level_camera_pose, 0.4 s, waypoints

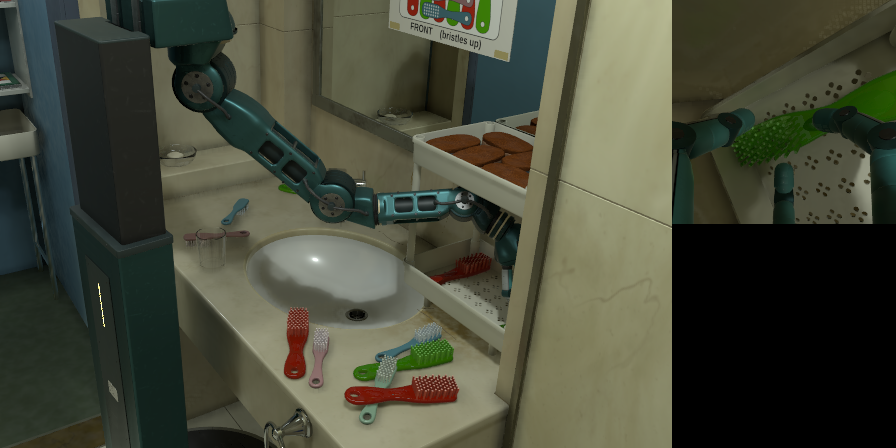R 426 752 1234, 41 88 -23, -79 47 38, 57, tips 0 -37 152, 31 18 152, -32 19 152. Base. Camera 855, 1 43 90, 100 -3 0
R606688558541588477421547538057t500500500i500500500m500500500 B500500500

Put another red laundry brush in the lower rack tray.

R573680560549586486424550541066t500495500i504503500m497502500
